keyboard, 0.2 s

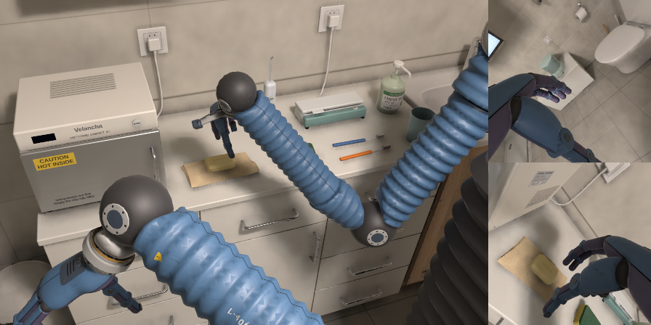R -42 722 944, 9 100 4, -35 -1 94, 70, tips 15 -1 143, 24 84 142, 6 84 142, -9 31 70. L -225 611 372, 0 100 0, 95 0 31, 116, tips 15 27 139, 23 -111 142, 6 -111 142, -11 -112 137. Camera 858, 0 64 77, 100 -1 0

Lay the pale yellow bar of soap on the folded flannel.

R> d5 r9 s11 x1
